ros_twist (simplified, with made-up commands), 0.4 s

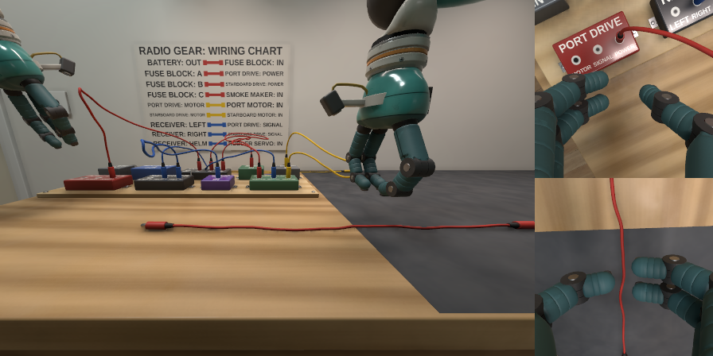R 425 -151 51, 0 -1 -100, 100 2 0, 13, tips 0 -16 129, 12 14 131, -12 14 131. L 540 389 126, 27 -20 -94, -48 -88 5, 26, tips 0 22 146, 12 -21 147, -12 -21 147. Base. Head 0 13. Camera 191 0 124, 98 0 -22, 0 -100 0

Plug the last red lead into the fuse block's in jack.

right_twist: {linear: {x: -0.002, y: 0.000, z: -0.084}, angular: {x: 0.00, y: -0.02, z: -0.02}}
right_gripper: {position: 0.013}
right_thumb: {thumb_x: 0.000, thumb_y: 0.000, thumb_z: 0.000}
right_index: {index_x: 0.000, index_y: 0.000, index_z: 0.000}
right_middle: {middle_x: 0.000, middle_y: 0.000, middle_z: 0.000}
left_twist: {linear: {x: 0.000, y: 0.000, z: 0.000}, angular: {x: 0.00, y: 0.00, z: 0.00}}
left_gripper: {position: 0.026}
left_thumb: {thumb_x: 0.000, thumb_y: 0.000, thumb_z: 0.000}
left_index: {index_x: 0.000, index_y: 0.000, index_z: 0.000}
left_middle: {middle_x: 0.000, middle_y: 0.000, middle_z: 0.000}
cmd_vel: {linear: {x: 0.000, y: 0.000}, angular: {z: 0.000}}
head: {pan: 0.00, tilt: 0.00}
